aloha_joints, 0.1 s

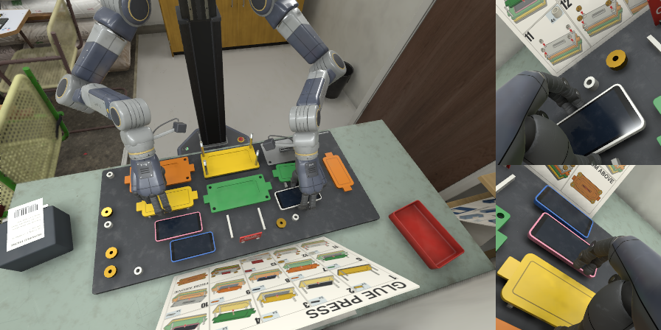R joints 50 55 -74 97 33 -75 37, 559 -208 59, 2 1 -100, 100 0 2, 73, tips 15 3 124, 24 90 125, 6 91 125, -10 40 66, -21 40 59. L joints 34 61 -74 76 34 -67 42, 634 173 34, 1 0 -100, -100 -4 -1, 56, tips 15 -11 124, 24 -82 125, 7 -82 125, -9 -40 63, -21 -39 57. Torso joints 545. Base. Camera 870 -79 654, -51 18 -84, 25 97 5
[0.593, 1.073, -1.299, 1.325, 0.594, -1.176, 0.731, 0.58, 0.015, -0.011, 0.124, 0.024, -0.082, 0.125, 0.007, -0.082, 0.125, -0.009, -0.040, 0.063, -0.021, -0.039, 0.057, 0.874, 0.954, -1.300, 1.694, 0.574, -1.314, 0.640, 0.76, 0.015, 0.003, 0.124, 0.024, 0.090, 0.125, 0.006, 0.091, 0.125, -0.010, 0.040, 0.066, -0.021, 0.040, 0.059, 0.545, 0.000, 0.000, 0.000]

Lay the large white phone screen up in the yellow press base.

[0.589, 1.096, -1.278, 1.348, 0.610, -1.215, 0.730, 0.43, 0.016, -0.023, 0.123, 0.023, -0.075, 0.125, 0.006, -0.076, 0.124, -0.009, -0.040, 0.060, -0.020, -0.040, 0.055, 0.875, 0.954, -1.301, 1.695, 0.574, -1.314, 0.640, 0.76, 0.015, 0.003, 0.124, 0.024, 0.090, 0.125, 0.006, 0.091, 0.125, -0.010, 0.040, 0.066, -0.021, 0.040, 0.060, 0.545, 0.000, 0.000, 0.000]
